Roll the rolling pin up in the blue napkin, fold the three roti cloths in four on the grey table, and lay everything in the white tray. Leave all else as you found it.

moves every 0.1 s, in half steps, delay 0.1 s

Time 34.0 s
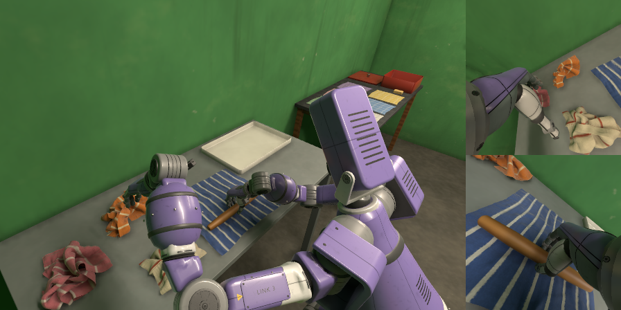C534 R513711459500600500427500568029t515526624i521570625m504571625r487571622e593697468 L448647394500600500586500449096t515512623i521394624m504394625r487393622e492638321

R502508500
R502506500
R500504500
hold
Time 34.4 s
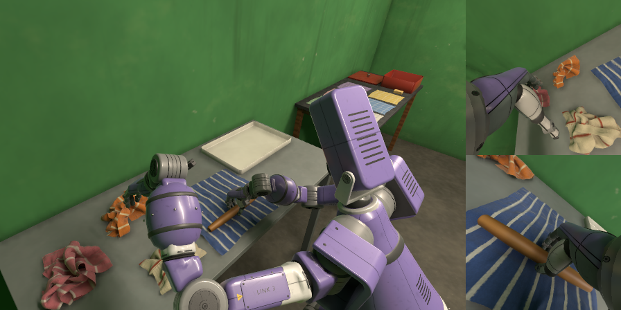C534 R513713459500600500426500567029t515526624i521570625m504571625r487571622e594698468 L448647394500600500586500449096t515512623i521394624m504394625r487393622e492638321

R500498500
hold
R500500500
hold
hold
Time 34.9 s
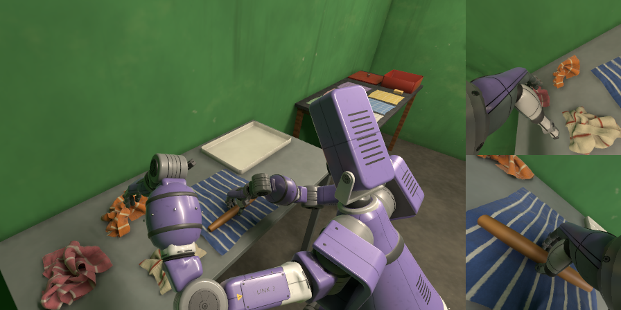C534 R513713459500600500426500567029t515526624i521570625m504571625r487571622e594698468 L448647394500600500586500449096t515512623i521394624m504394625r487393622e492638321

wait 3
Rt500514496i500491498m500497499r500499500
Rt500506499i500496500m500499500
Rt500499500i500501500m500501500r500501500
Rt500499500i500501500
Rt500498500i500502500m500502500r500502500
Rt500498500i500502500m500502500r500503500
Rt500497500i500503500m500503500r500504500
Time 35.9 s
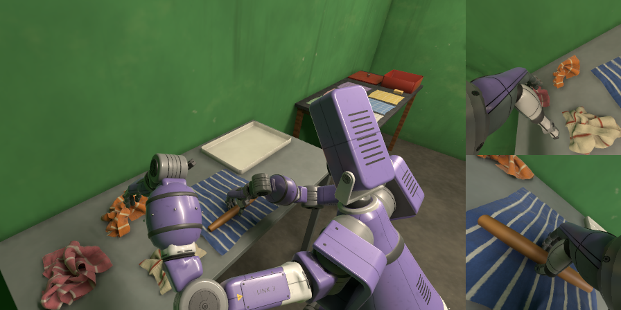C534 R513713459501600500426500567033t515524624i521572625m504572625r487572622e594698468 L448647394500600500586500449096t515512623i521394624m504394625r487393622e492638321

Ri500501500m500501500
Rt500497500i500501500m500501500r500501500
Rt500497500
hold
Rt500495500i500504500m500504500r500504500
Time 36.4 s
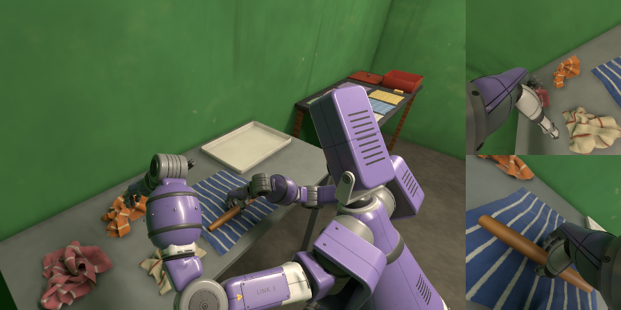C534 R513713459501600500426500567040t515520624i521574625m504575625r487576622e594698468 L448647394500600500586500449096t515512623i521394624m504394625r487393622e492638321

hold
Rr500503500
Rr500500499
Rt500495500i500504500m500504500r500503500
Rt500496500r500504500
